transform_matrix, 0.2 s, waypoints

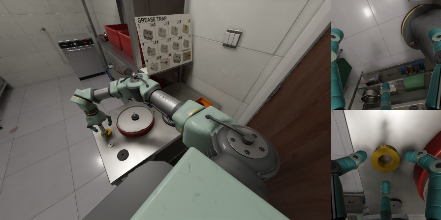R 614 -88 48, 0 0 -100, -63 -78 0, 72, tips 0 -44 147, 38 22 147, -38 22 146. L 404 332 270, 0 0 -100, 0 -100 0, 142, tips 0 82 147, 71 -41 147, -71 -41 147. Base. Head -47 45. Camera 82 -57 599, 49 -52 -70, -73 -69 0
right matrix: 0.775 -0.632 0.002 0.614 -0.632 -0.775 0.000 -0.088 0.002 -0.001 -1.000 0.048; gripper: 0.072; thumb: 0.000 -0.044 0.147; index: 0.038 0.022 0.147; middle: -0.038 0.022 0.146
left matrix: 1.000 0.000 -0.001 0.404 0.000 -1.000 -0.002 0.332 -0.001 0.002 -1.000 0.270; gripper: 0.142; thumb: 0.000 0.082 0.147; index: 0.071 -0.041 0.147; middle: -0.071 -0.041 0.147
base: 0.000 0.000 0.000
head: -0.814 0.779

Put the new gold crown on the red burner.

right matrix: 0.775 -0.631 0.002 0.613 -0.631 -0.775 0.000 -0.088 0.002 -0.001 -1.000 0.026
left matrix: 1.000 0.000 0.000 0.404 0.000 -1.000 -0.001 0.331 0.000 0.001 -1.000 0.271
head: -0.812 0.779
